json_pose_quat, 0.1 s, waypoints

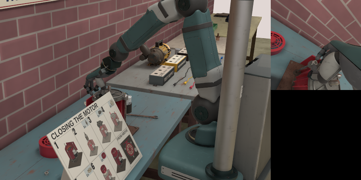R 558 -21 188, 0 0 -100, 100 -7 0, 9, tips 18 30 106, 18 64 108, 7 43 74. Base. Camera -331 1032 720, 52 -79 -34, -83 -56 2
{"arm": {"position": [0.558, -0.021, 0.188], "rotation": [0.000, 0.732, 0.681, 0.000], "gripper": 0.009, "thumb": [0.018, 0.030, 0.106], "index": [0.018, 0.064, 0.108], "middle": [0.007, 0.043, 0.074]}, "base": [0.000, 0.000, 0.000]}

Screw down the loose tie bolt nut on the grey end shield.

{"arm": {"rotation": [0.001, 0.732, 0.681, -0.003], "gripper": 0.010, "thumb": [0.018, 0.029, 0.107], "middle": [0.007, 0.044, 0.073]}, "base": [0.001, 0.000, 0.001]}
